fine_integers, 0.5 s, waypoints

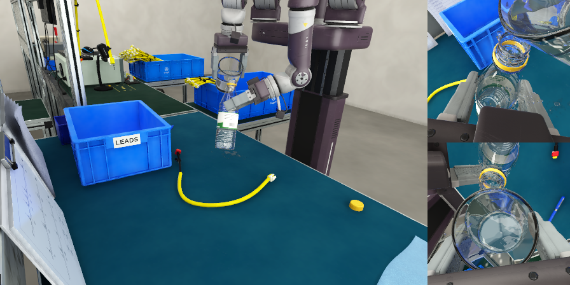R 449 71 257, -5 -13 -99, 94 -35 -1, 81. L 490 141 172, 75 -48 -46, -65 -65 -38, 57. Camera 1021 817 425, -53 -75 -40, -83 56 3
44884,7056,25686,25117,17528,-1809,8105,49026,14109,17185,22948,-12753,16018,5740

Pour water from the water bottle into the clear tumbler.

44877,7014,25790,25112,17525,-1815,7091,48996,14107,17244,22939,-12778,16057,4462
